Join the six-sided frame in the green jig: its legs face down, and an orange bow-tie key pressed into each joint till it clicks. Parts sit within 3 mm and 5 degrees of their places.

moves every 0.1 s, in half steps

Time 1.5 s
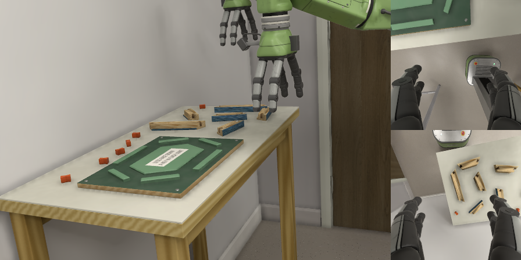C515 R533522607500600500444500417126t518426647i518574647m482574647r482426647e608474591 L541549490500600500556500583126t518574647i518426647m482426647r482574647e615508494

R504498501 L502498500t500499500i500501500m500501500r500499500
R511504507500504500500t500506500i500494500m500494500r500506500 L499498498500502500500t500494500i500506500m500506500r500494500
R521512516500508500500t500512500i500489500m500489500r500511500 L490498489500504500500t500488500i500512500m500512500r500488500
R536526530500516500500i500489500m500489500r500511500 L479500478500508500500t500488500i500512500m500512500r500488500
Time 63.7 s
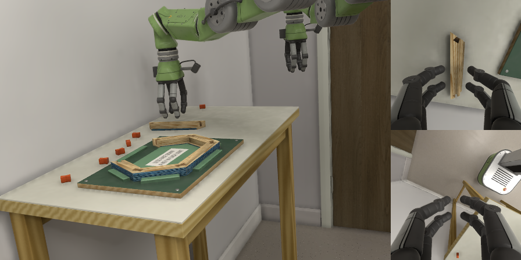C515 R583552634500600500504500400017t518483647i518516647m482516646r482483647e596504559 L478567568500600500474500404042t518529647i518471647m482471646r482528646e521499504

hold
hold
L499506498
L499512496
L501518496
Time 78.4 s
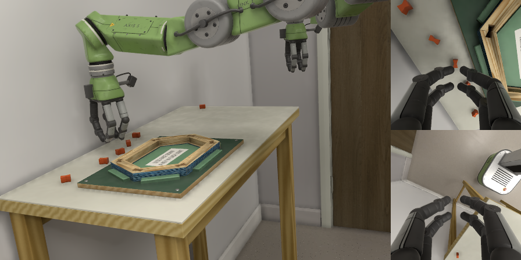C515 R583552634500600500504500400017t518483647i518516647m482516646r482483647e596505559 L442567513500600500564500423009t518514645i518489645m482489644r482511644e509504476

hold
hold
hold
hold
hold
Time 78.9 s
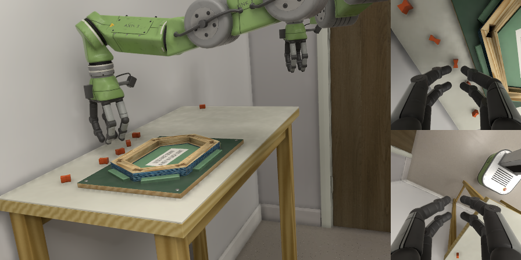C515 R583552634500600500504500400017t518483647i518516647m482516646r482483647e596505559 L441567513500600500564500423017t518516647i518484647m482484647r482516646e509504476

L500498498
L500502498
L500510498
L502520499500498500500
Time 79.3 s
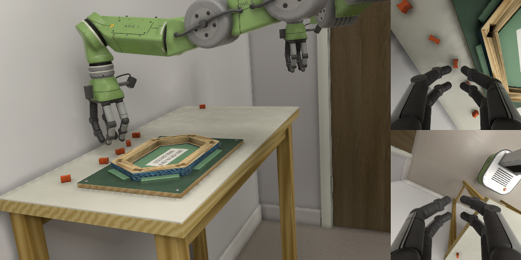C515 R583552634500600500504500400017t518483647i518516647m482516646r482483647e596505559 L441567513500600500564500423017t518516647i518484647m482484647r482516646e509504476

L502526500
L502528500
L500526498
L500520498t500495500i500505500m500505500r500495500
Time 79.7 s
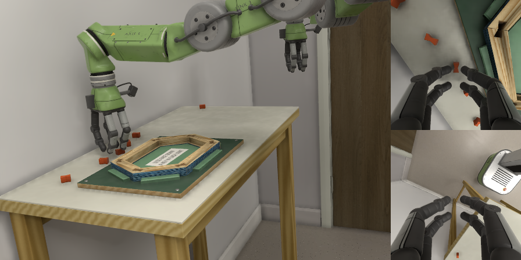C515 R583552634500600500504500400017t518483647i518516647m482516646r482483647e596505559 L441573514500600500565500424017t518516647i518484647m482484647r482516646e509506476

L501514496
Lt500495500i500505500m500505500
Lt500498499i500503499m500503499r500497499
L502500499t500492496i500512495m500512495r500489495
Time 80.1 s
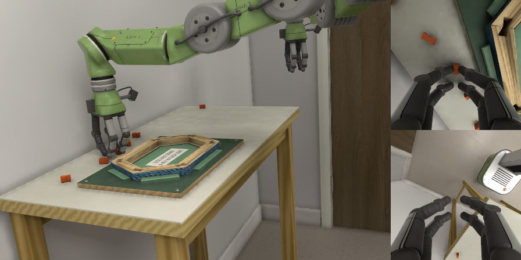C515 R583552634500600500504500400017t518483647i518516647m482516646r482483647e596505559 L441576513500600500565500424007t518511647i518489647m482489647r482512646e509506476

Lt500498499i500503499m500502499r500498499
Lt500495498i500508497m500507497r500494497
L500498498t500490496i500514494m500511495r500489496
L500496498t500487494i500518491m500515492r500485493
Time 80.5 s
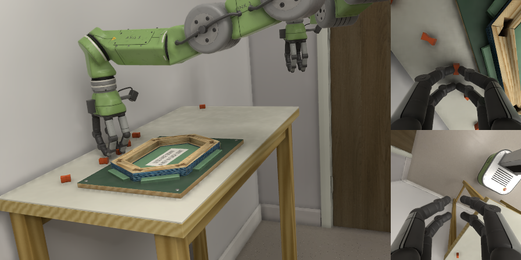C515 R583552634500600500504500400017t518483647i518516647m482516646r482483647e596505559 L441576513500600500565500424003t518510646i518491646m482494644r482507644e509507476

L500482498t500488495i500517492m500514494
L502468499t500489495i500516492m500512494r500488494
L509456498t500490496i500515493m500511495r500489495
L521454497500502500500t500491496i500514494m500510495r500490496
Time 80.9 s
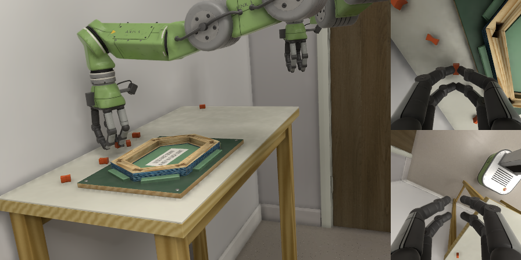C515 R583552634500600500504500400017t518483647i518516647m482516646r482483647e596505559 L442570514500600500565500424002t518509646i518491646m482495644r482506644e510505476

L547464495500506500500i500513494m500509496r500491496e535510491
L571478496500510500500t500492497i500512495r500492497e554526483
Re500502502 L586496495500512500500t500493497i500511495m500507497r500493497e565526480
L585506497500510498500e563524479
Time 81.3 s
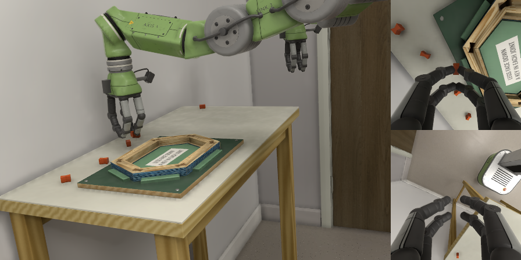C515 R583552634500600500504500400017t518483647i518516647m482516646r482483647e596505559 L452565513499600500561501421002t518509646i518491646m482495644r482506644e521509472

Re500504502 L567510497499508498500t500493497i500510496m500506497r500494497e546516483
L542510498499506498500t500494497i500509496
L519506499m500505498r500495498
L507506498
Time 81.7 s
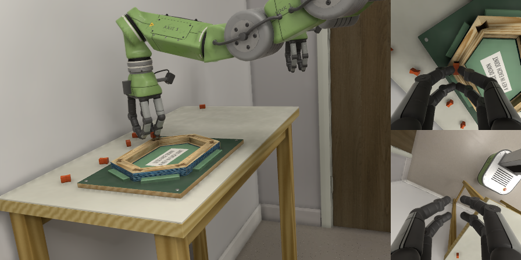C515 R583552634500600500504500400017t518483647i518516647m482516646r482483647e596506559 L464567513500600500556500417003t518510646i518491646m482494644r482507644e528511470

Lr500494498
Lt500493497i500510496m500507497r500493497
L502498499
hold
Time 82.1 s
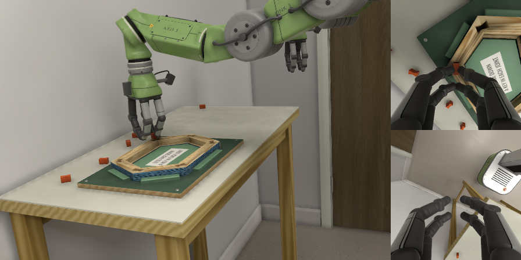C515 R583552634500600500504500400017t518483647i518516647m482516646r482483647e596506559 L465567513500600500556500417003t518510646i518491646m482494645r482506645e528512470

hold
hold
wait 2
L500502498
L500504498
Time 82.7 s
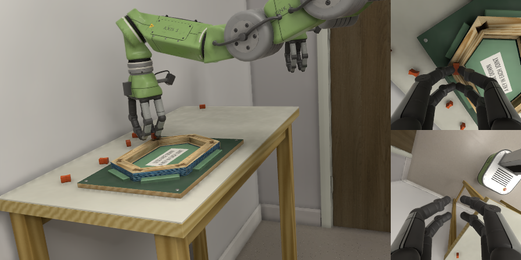C515 R583552634500600500504500400017t518483647i518516647m482516646r482483647e596506559 L465568513500600500556500417003t518510646i518491646m482494645r482506645e528512470

L500506498
L500506498t500495498i500507497m500505498r500495498
Lt500498499i500502499m500502499r500498499
L501502496t500501500i500499500m500499500r500501500
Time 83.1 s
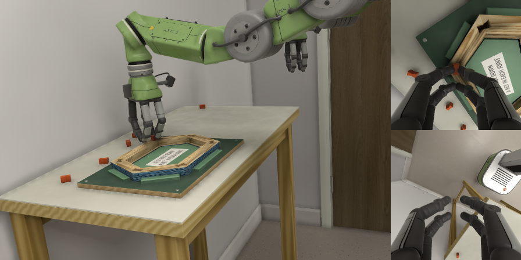C515 R583552634500600500504500400017t518483647i518516647m482516646r482483647e596506559 L464569513500600500556500417003t518510646i518490646m482494645r482507645e528512470

Lt500501500i500499500m500499500
Lt500502500i500498500m500498500r500502500
L502496499t500502500i500498500m500498500r500503500
L502492499t500504500i500496500m500496500r500504500
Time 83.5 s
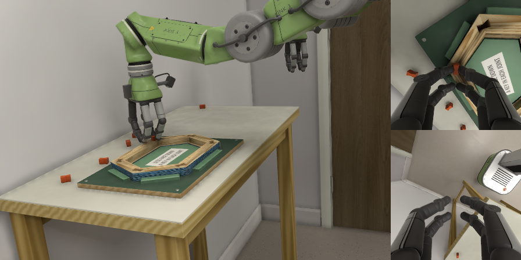C515 R583552634500600500504500400017t518483647i518516647m482516646r482483647e596506559 L464569513500600500556500417008t518512646i518488646m482492645r482509645e528512470

L500490498m500494501r500505501
L500492498i500497500m500494501r500505501
Lt500502500i500498500m500495501r500504501
Lm500496501r500503501
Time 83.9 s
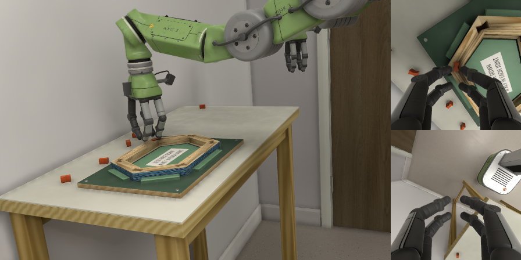C515 R583552634500600500504500400017t518483647i518516647m482516646r482483647e596506559 L464568513500600500556500417014t518515646i518485646m482487646r482513646e528512470

Lr500502501
hold
L500498500
L497498505r500501500
L493498513
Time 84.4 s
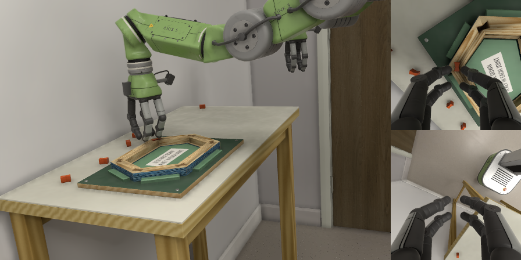C515 R583552634500600500504500400017t518483647i518516647m482516646r482483647e596506559 L464568514500600500556500417016t518516646i518484646m482484646r482516647e527511470

L490498514
L493500513
L497502505
L500504500
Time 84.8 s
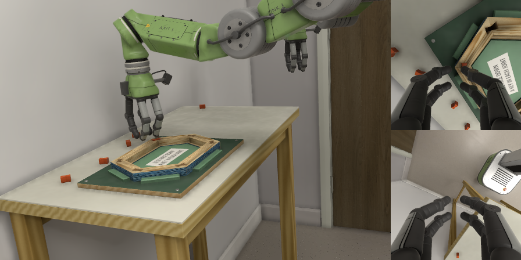C515 R583552634500600500504500400017t518483647i518516647m482516646r482483647e596506559 L462568517500600500556500417016t518516646i518484646m482484646r482516646e525510472

L501508496
L500512498
L500516498
L501522496t500500501
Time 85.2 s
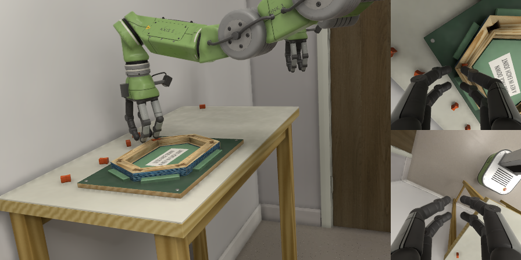C515 R583552634500600500504500400017t518483647i518516647m482516646r482483647e596505559 L462569517500600500556500417016t518516645i518484646m482484646r482516646e525511472

L501526496
L500526498t500501502
L500528498
Lt500501503
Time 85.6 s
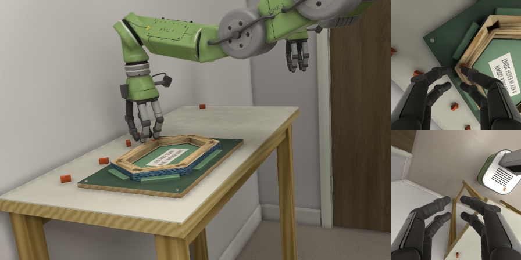C515 R584552634500600500504500400017t518483647i518516647m482516646r482483647e595506559 L462569516500600500556500417016t519516645i518484646m482484646r482516646e524511473

Lr500501501
hold
L502526499t500502503
L502516499
